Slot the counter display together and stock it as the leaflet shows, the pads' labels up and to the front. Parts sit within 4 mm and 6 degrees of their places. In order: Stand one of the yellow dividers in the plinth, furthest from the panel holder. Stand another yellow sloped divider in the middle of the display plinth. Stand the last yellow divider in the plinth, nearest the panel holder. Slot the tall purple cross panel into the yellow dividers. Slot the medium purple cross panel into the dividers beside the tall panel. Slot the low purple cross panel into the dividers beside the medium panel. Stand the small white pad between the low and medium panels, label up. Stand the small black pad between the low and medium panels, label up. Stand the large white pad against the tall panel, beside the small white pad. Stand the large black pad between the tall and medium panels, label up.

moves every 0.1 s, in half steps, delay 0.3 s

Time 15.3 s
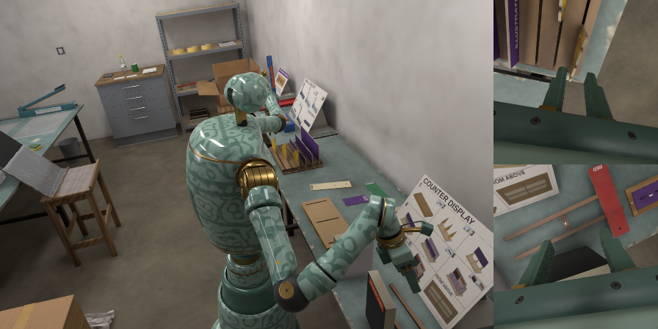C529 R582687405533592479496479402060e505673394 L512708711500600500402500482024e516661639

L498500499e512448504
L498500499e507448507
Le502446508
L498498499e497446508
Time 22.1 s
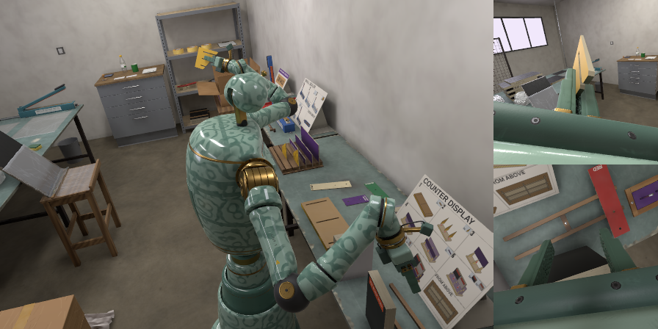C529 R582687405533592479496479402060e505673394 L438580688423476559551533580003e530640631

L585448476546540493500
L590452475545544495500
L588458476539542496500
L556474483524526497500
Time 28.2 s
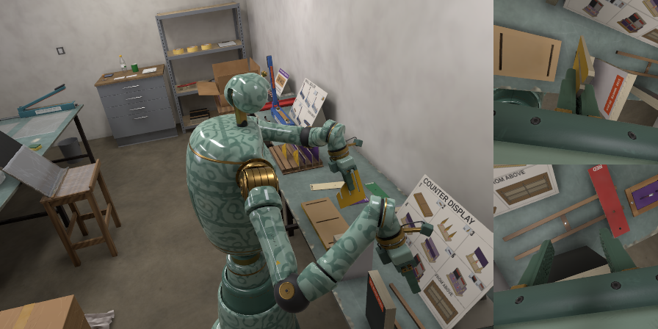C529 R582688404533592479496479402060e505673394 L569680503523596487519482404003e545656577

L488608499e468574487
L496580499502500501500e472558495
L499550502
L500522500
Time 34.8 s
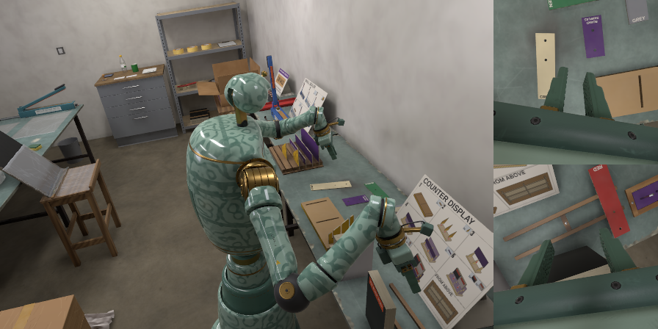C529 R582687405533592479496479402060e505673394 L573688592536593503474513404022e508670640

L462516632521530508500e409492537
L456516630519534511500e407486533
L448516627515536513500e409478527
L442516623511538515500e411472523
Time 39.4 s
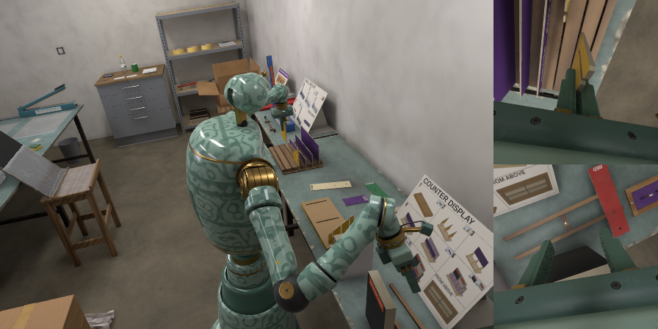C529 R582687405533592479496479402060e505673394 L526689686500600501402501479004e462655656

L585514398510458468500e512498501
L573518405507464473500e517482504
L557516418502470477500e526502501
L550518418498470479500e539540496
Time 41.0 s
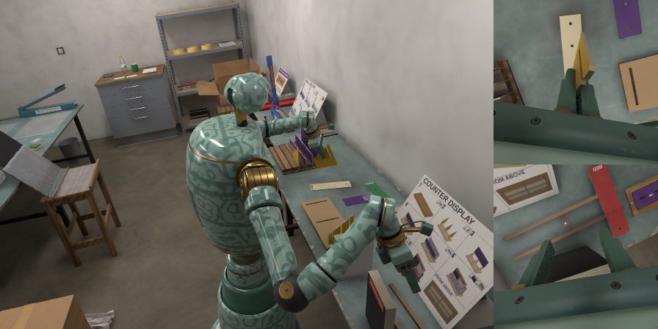C529 R582687405533592479496479402060e505673394 L566696597534594508473518405004e500670644

L477520368488470514500e588486422
L472518369490472518500e584482414
L466518370491472520500e575484406
L467526375491472520500e557496403
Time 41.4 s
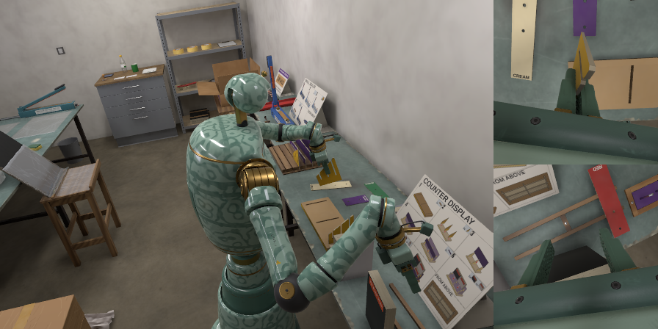C529 R582687405533592479496479402060e505673394 L564700570528596505494507400004e518672631

L475548400491478516500e525528418
L483568430493484510500e496554439
L490564466e480556469
L495544489e477542487
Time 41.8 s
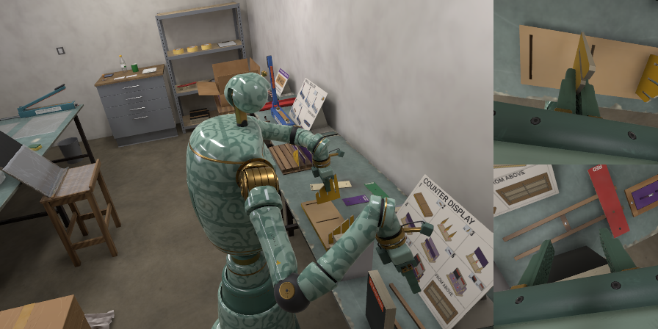C529 R582688404533592479496479402060e505673394 L558707541514599505515503401004e535670608

L498522499
hold
hold
hold
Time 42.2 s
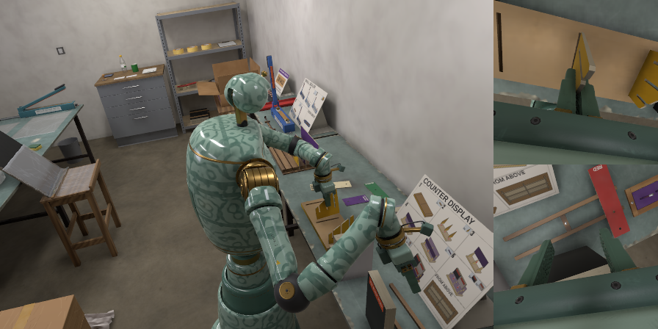C529 R582687405533592479496479402060e505673394 L556717537512599503518501402004e531679603

L499500502
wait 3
L499502502
L499506502
L497510501499498502500
L497512501
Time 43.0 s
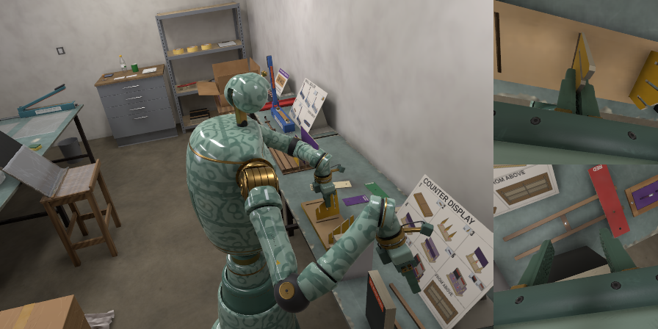C529 R582688405533592479496479402060e505673394 L556718537512599503518501402004e531679603

L500512500
L500510500
L498510499
L497508501
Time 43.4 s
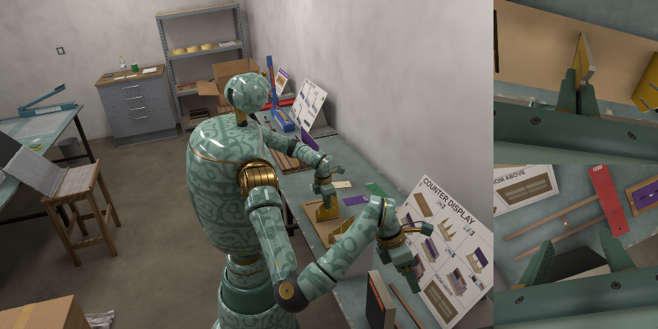C529 R582688405533592479496479402060e505673394 L556720537511599503519501402004e530680603

L496504499
L496502499501500503500
L500502500500500507500
L504504501498500510500
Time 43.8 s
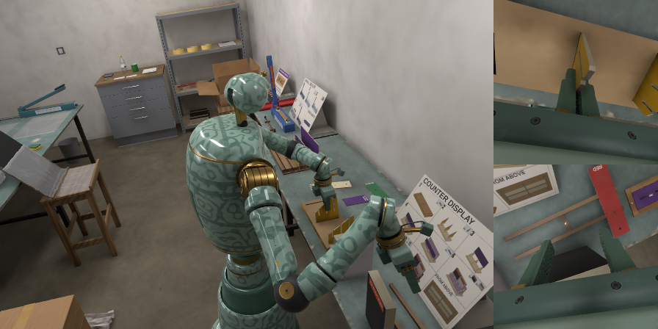C529 R582687405533592479496479402060e505673394 L556722537511599503519501402004e529682603

L504506501496500512500
L504506501496500512500
L503506502
L502508501
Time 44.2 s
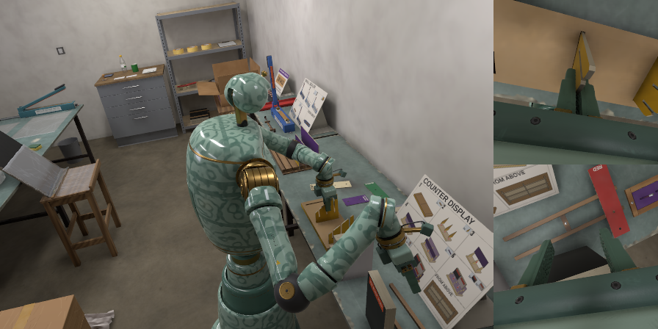C529 R582688405533592479496479402060e505673394 L556723537505600502519501402004e529682603

L502508501
L500508500
hold
hold
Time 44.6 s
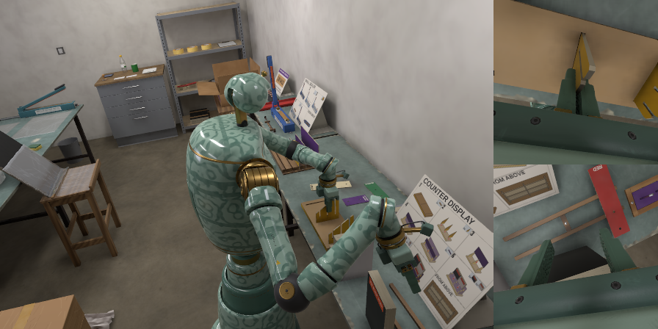C529 R582687405533592479496479402060e505673394 L557724537501600501519500402004e529683603

L499504502502500501516
hold
L500500500
hold
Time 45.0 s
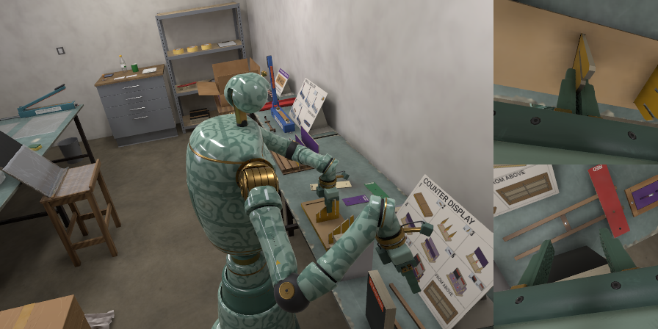C529 R582687405533592479496479402060e505673394 L557725537501600501519501402008e529683602

L500496500
L500484500
L499464502e514482505
L499434504498502499500
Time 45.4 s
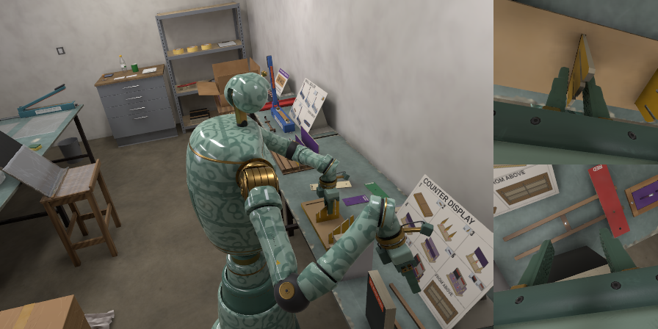C529 R582687405533592479496479402060e505673394 L557725537500600501519501402020e529683602

L499406512499504497500
L505394538501508491500e531416543
L509400567503514485503e509426565
L512416598503522478500e478450587
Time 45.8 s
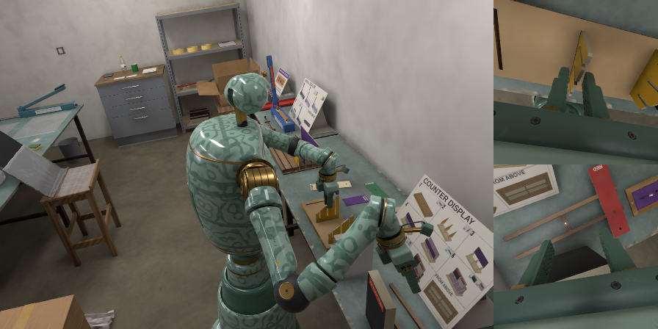C529 R582688405533592479496479402060e505673394 L557715538501600501518500402020e532679603

L514434617504526473504e453474599
L514448624505530475500e434494603
L512454630509532477500e421504596
L506464631513534482500e412508585
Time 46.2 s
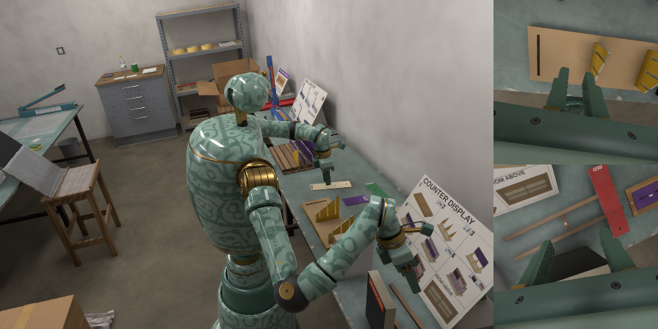C529 R582688405533592479496479402060e505673394 L559696553514599501506500400020e534664616

L500472636517536485500e403510576
L493484636520538492500e401510565
L488492637524540500500e402506556
L484500640527542504500e405506546
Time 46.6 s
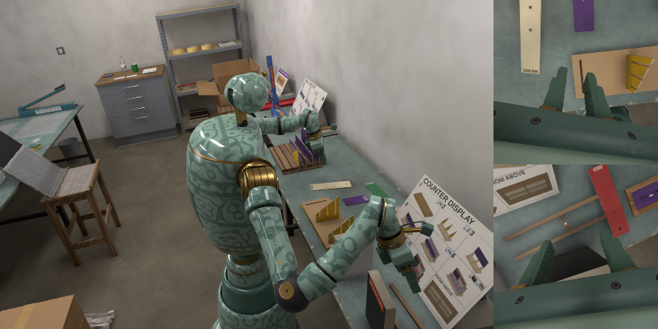C529 R582687405533592479496479402060e505673394 L561687579529596501483506402024e518664636

L480506637527542507500e407508535
L475514638525546510500e407512525
L471520633521548512500e412516514
L465530631516550516500e420524503
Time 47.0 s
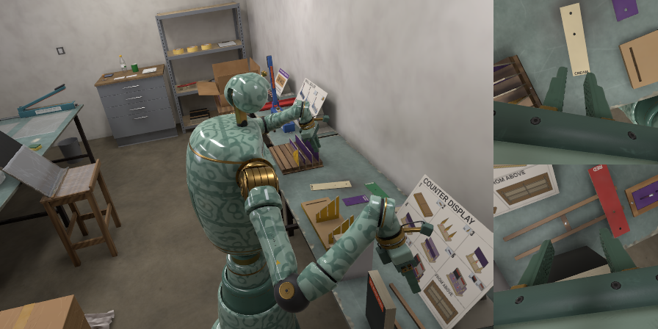C529 R582688405533592479496479402060e505673394 L558686607530595507455521413024e498666647

L461538626511550520500e431518501
L457546621505552525500e444508500
L453552613501554527500e462498503
L452552608498552528500e473494503
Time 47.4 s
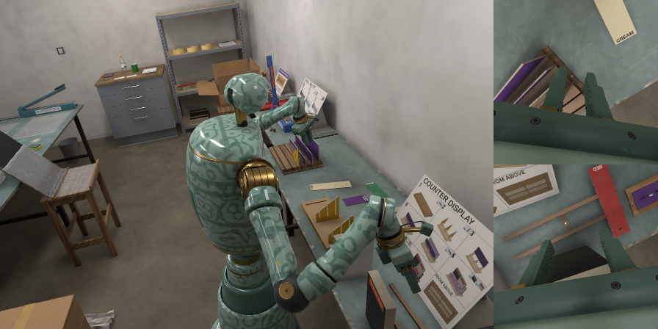C529 R582687405534592479496479402060e505673394 L552691634524597509426524437024e480670651

L456550596498546528500e488490506
L467536569498534520500e497484508
L478524543500522514500
L488510521
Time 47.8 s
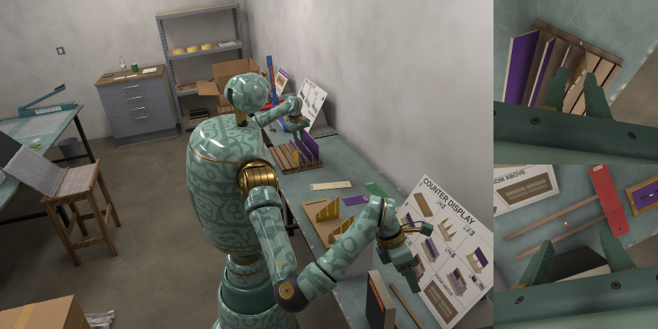C529 R582687405534592479496479402060e505673394 L542702659505600501404505472024e471670651

hold
L499500502
L499500502500500500500
hold
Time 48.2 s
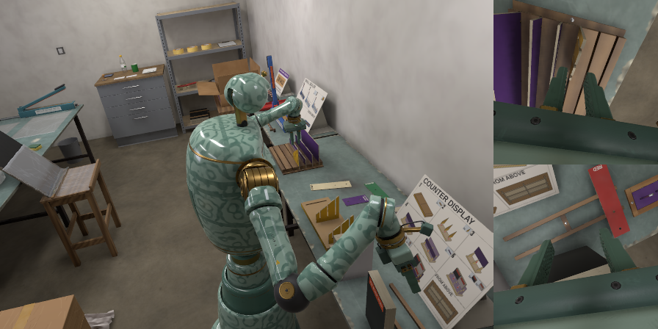C529 R582687405533592479496479402060e505673394 L539705664499600500402499481024e471669652

hold
L500512500
L500526500
L498548499
L498564499501500498500e501558467
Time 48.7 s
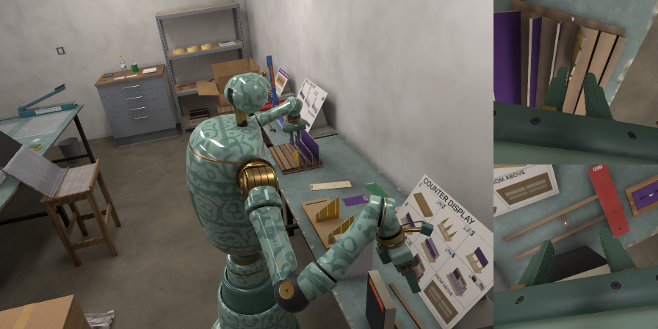C529 R582687405533592479496479402060e505673394 L539706665499600500402499481024e471670651

L499568502e505560462
L499562502e504550466
L500544500e504534476
L498530499502500501490
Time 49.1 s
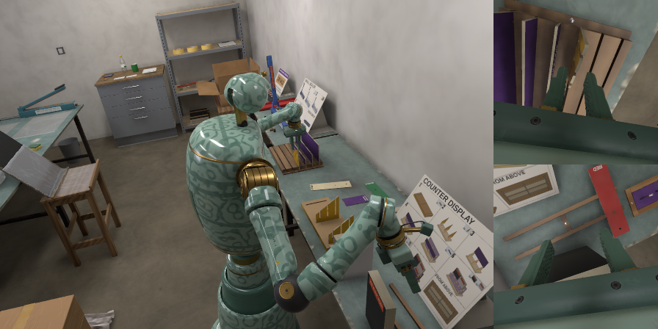C529 R582687405533592479496479402060e505673394 L539715664499600500402499481024e471677648

L498512499
hold
hold
L500500500500500500487
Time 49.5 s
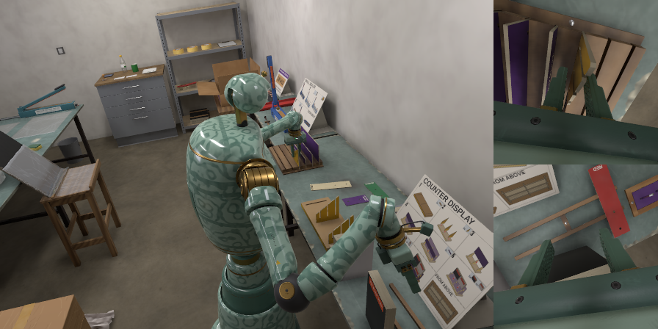C529 R582687405533592479496479402060e505673394 L539725664499600500402499481016e472685642

hold
L500496500
L500484500
L500466500
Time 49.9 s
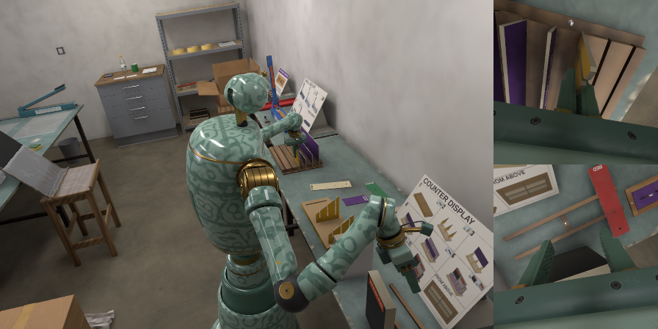C529 R582687405533592479496479402060e505673394 L539725664499600501402499481004e472685642

L502438494501496496500
L504418483503490492500e487450532
L515430457505476482500e480474515
L525460429511464471500e479510492
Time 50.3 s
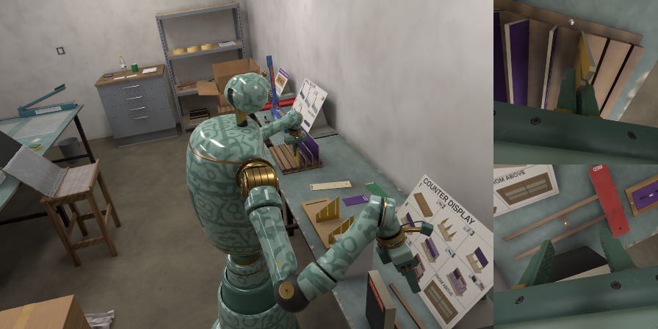C529 R582687405533592479496479402060e505673394 L539722664499600501402499481004e471683644

L529486413511456466500e478536475
L529498408510452465500e487544469
L527504402503448468500e499542470
L525506393495448472500e512538472
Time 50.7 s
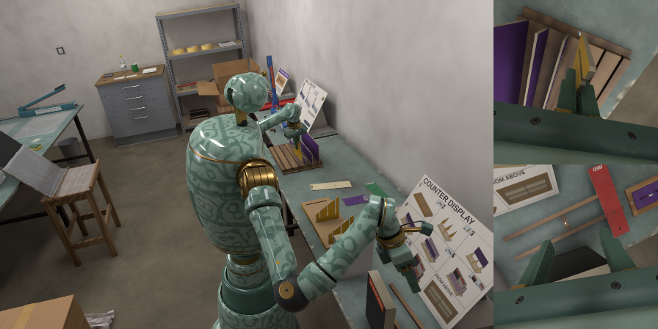C529 R582688405533592479496479402060e505673394 L543709654514599509408516463004e466680645

L521506386484448477500e527532472
L518506383476448481500e537528475
L515508377471446485500e547530471
L513508375468448490500e554528467
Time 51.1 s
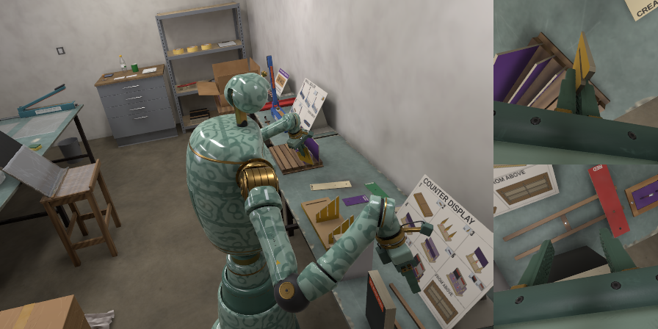C529 R582687405533592479496479402060e505673394 L548710636528594518430533437004e467686641

L508506372469448496500e568518469
L505506370471448504500e589490491
L500508371474448513500e614454511
L494510379478448521500e623442505
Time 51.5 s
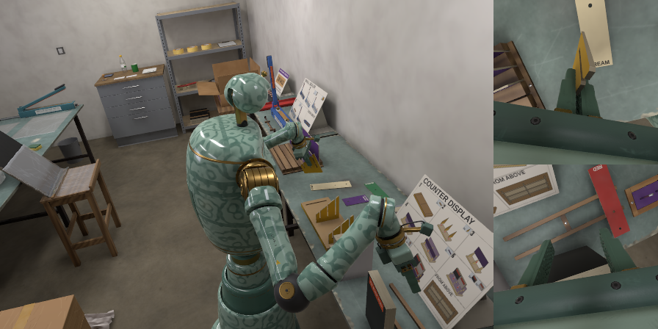C529 R582687405533592479496479402060e505673394 L552711607533594512466524409004e480693633

L490510388478452524500e615448485
L488510402481458524500e593466472
L491518435487472518500e548492473
L496524471494486508500e511512481
